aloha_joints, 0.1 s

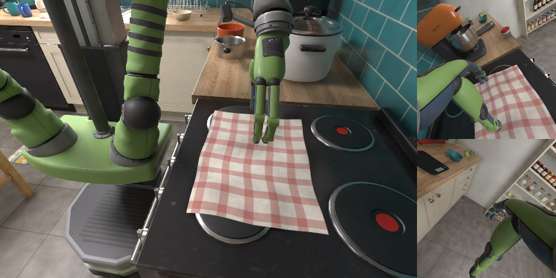R joints -51 42 -29 49 -16 69 29, 684 51 1117, 0 0 -100, 100 0 0, 118, tips 15 -28 141, 23 110 144, 6 110 144. L joints 32 -29 -19 107 7 59 -54, 255 588 1044, 0 0 -100, -99 -11 0, 99, tips 15 15 143, 23 -99 144, 6 -98 144. Torso joints 268. Camera 637 550 1303, -76 -12 -64, -15 99 -1
[0.558, -0.500, -0.326, 1.873, 0.130, 1.038, -0.937, 0.83, 0.015, 0.015, 0.143, 0.023, -0.099, 0.144, 0.006, -0.098, 0.144, -0.886, 0.734, -0.504, 0.862, -0.280, 1.202, 0.499, 1.00, 0.015, -0.028, 0.141, 0.023, 0.110, 0.144, 0.006, 0.110, 0.144, 0.268]

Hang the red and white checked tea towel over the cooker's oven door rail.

[0.587, -0.566, -0.445, 1.930, 0.119, 1.043, -1.021, 0.79, 0.015, 0.014, 0.144, 0.023, -0.095, 0.144, 0.006, -0.094, 0.144, -0.886, 0.734, -0.504, 0.862, -0.280, 1.202, 0.498, 1.00, 0.015, -0.028, 0.141, 0.023, 0.110, 0.144, 0.006, 0.110, 0.144, 0.268]
